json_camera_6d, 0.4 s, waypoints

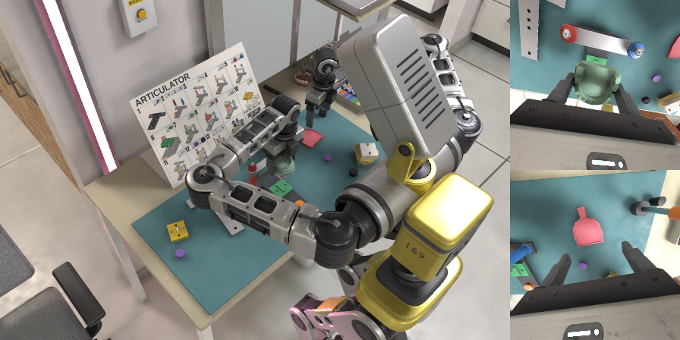R 203 -177 1474, 1 64 77, 62 -61 50, 94. L 76 -18 1302, 0 64 77, 76 -51 42, 71. Base. Camera 1138, -1 -64 -77
{"right": {"position": [0.203, -0.177, 1.474], "rotation": [-0.787, -0.472, 0.397, 0.617, -0.608, 0.500], "gripper": 0.094}, "left": {"position": [0.076, -0.018, 1.302], "rotation": [-0.655, -0.581, 0.483, 0.756, -0.506, 0.416], "gripper": 0.071}, "base": [0.000, 0.000, 0.000]}

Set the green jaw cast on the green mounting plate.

{"right": {"position": [0.204, -0.177, 1.474], "rotation": [-0.787, -0.472, 0.397, 0.617, -0.608, 0.500], "gripper": 0.094}, "left": {"position": [0.076, 0.003, 1.329], "rotation": [-0.661, -0.577, 0.480, 0.750, -0.511, 0.420], "gripper": 0.061}, "base": [0.000, 0.000, 0.000]}
